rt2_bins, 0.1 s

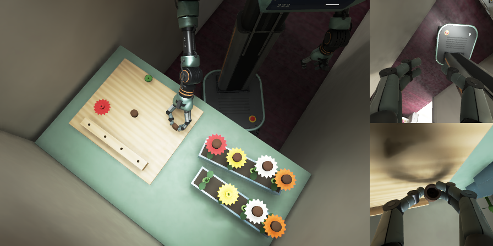R 336 -387 40, 66 -27 -70, 51 85 16, 24, tips 0 -22 145, 12 16 146, -12 23 147. L 54 254 12, 0 3 -100, 1 -100 -3, 39, tips 0 29 145, 12 -28 147, -12 -28 147. Base. Camera 626 -365 1168, -25 1 -97, 2 100 1

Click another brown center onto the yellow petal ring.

0 128 128 125 128 128 128 236 128 128 128 128 128 128 128 128 128 128 128 128 128 128 128 175 128 128 128 128 128 128 128 128 128 128 128 128
